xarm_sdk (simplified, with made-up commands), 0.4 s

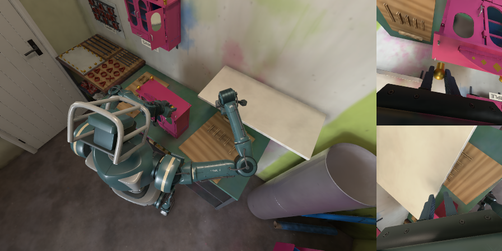R 473 -339 466, 42 0 -91, -82 -44 -37, 22. L 416 -58 391, 71 -27 -65, 33 94 -3, 25. Base. Camera -138 -344 1234, 48 16 -86, 36 -93 3
right.set_servo_cartesian([473.4, -338.8, 465.8, -157.6, -10.4, -65.8])
right.set_gripper_position(172)
left.set_servo_cartesian([415.8, -57.9, 390.5, -177.4, 49.4, 162.9])
left.set_gripper_position(196)
base.move(0.0, 0.0, 0.0)

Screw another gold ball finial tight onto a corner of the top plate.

right.set_servo_cartesian([473.3, -338.4, 465.8, -157.6, -10.4, -65.8])
left.set_servo_cartesian([417.8, -75.4, 341.4, -179.3, 50.1, 161.5])
left.set_gripper_position(170)
base.move(-0.1, -0.1, 0.0)
